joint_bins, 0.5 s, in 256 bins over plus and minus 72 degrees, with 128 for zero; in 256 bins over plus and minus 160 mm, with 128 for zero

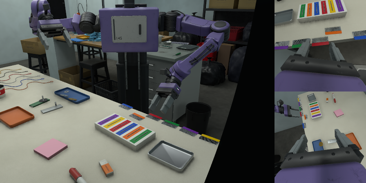R joints 146 98 54 128 84 73 -31, 470 -283 278, 55 50 -67, 69 -73 3, 94. L joints 82 56 71 105 35 21 21, 592 145 27, 63 -50 -60, -74 -62 -26, 64. Torso joints 711. Camera 1421 99 461, -92 -4 -39, -4 100 -2

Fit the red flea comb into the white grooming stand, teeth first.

128 128 128 128 128 128 128 255 88 135 163 125 88 101 129 131 128
